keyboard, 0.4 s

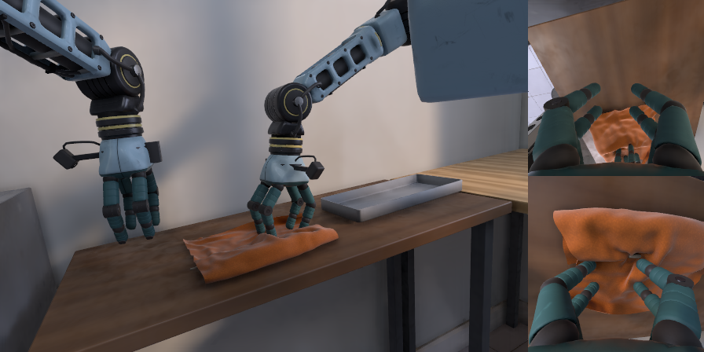R 13 195 522, -14 99 -7, -82 -16 -56, 53, tips 18 -34 131, 19 35 131, -19 34 131, -19 -33 131. L -206 136 435, 0 100 0, -20 0 98, 40, tips 18 28 131, 19 -28 131, -19 -28 131, -19 28 131. Base. Camera 216, -2 18 98, 99 11 0

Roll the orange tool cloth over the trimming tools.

R> a3 s3 i1 q1 l1 z22 thumb 0 -8 0 index 0 7 -2 middle 0 5 0 ring 0 -7 0
